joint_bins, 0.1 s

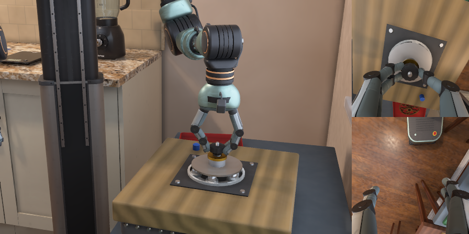R joints 13 -8 98 -8 -112 -91, 478 -197 206, 0 0 -100, 0 100 0, 126, tips 0 -75 146, 12 74 147, -12 74 147. L joints 17 16 84 16 -101 74, 508 345 170, 0 0 -100, -25 -97 0, 26, tips 0 22 145, 12 -20 146, -12 -21 146. Torso joints 886. Base. Camera 1406 94 561, -93 16 -33, 17 99 1

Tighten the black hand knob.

128 128 128 128 128 128 255 128 128 128 128 128 128 128 128 128 129 128 127 128 128 85 22 128 128 128 128 128 128 128 128 128 128 128 128 128
